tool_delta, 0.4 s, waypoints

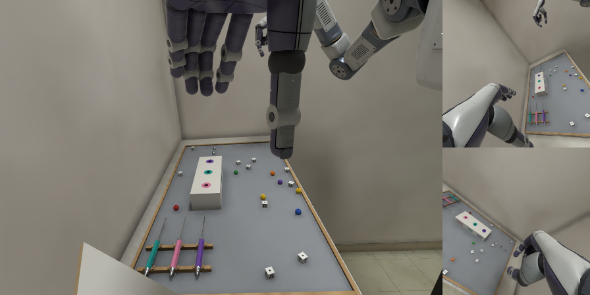R 158 8 819, 0 100 0, -100 0 1, 12, tips 15 27 125, 15 66 125, 6 44 74, -10 40 66, -22 39 60. L 16 45 197, -11 97 23, 39 26 -88, 96, tips 15 12 123, 21 -106 124, 4 -106 125, -13 -107 122, -28 -104 102. Base. Camera 408, -3 39 92, 100 7 0

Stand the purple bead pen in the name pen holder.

R567571608508519507501t500500500i500501500m500500500r500501499l500500500 L500500500 B500500500
